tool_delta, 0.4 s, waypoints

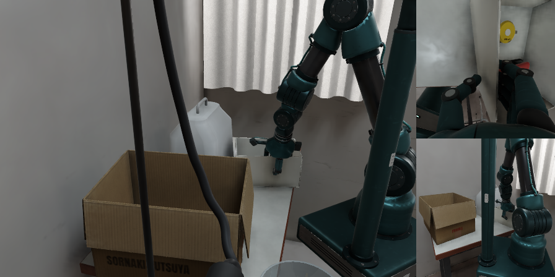R 244 610 1137, -4 95 32, 8 -31 95, 17, tips 0 -18 144, 35 17 146, 12 17 146, -12 17 146, -35 17 146. Camera 694, 0 40 92, 100 1 0

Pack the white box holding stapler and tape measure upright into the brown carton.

R499499502500500500490t500501501i500498501m500498501r500498501l500498501
